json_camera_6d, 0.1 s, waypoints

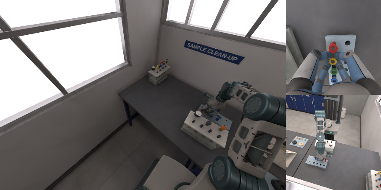R 521 133 760, 0 65 76, 100 0 -1, 13, tips 0 -17 158, 15 0 158, 0 16 158, -17 0 158. Base. Camera 733, 0 -65 -76
{"arm": {"position": [0.521, 0.133, 0.760], "rotation": [0.007, -0.756, 0.655, 1.000, 0.004, -0.006], "gripper": 0.013, "thumb": [0.000, -0.017, 0.158], "index": [0.015, 0.000, 0.158], "middle": [0.000, 0.016, 0.158], "ring": [-0.017, 0.000, 0.158]}, "base": [0.000, 0.000, 0.000]}

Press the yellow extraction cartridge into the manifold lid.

{"arm": {"position": [0.521, 0.132, 0.760], "rotation": [0.003, -0.755, 0.655, 1.000, 0.002, -0.001], "gripper": 0.000, "thumb": [0.000, 0.018, 0.133], "index": [-0.032, 0.000, 0.114], "middle": [0.000, -0.031, 0.114], "ring": [0.030, 0.000, 0.116]}, "base": [0.000, 0.000, 0.000]}
